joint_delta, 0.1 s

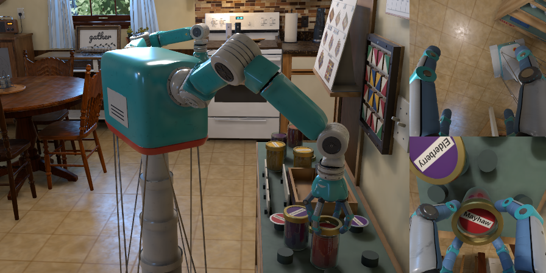R joints 48 125 -104 86 -45 50 -157, 124 -749 123, 1 1 -100, 29 -96 -1, 67, tips 0 -41 123, 40 0 123, 0 39 123, -40 0 123. L joints 64 79 -45 117 -80 101 -5, 390 342 256, 0 0 -100, 53 -85 0, 126, tips 0 73 123, 73 0 123, 0 -73 123, -73 0 123. Torso joints 514. Base. Camera -612 -1466 687, 46 83 -32, 87 -50 -2

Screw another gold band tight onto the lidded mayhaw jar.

R500499497501501496499485t500512498i482500496m500483496r518500496 B500500500
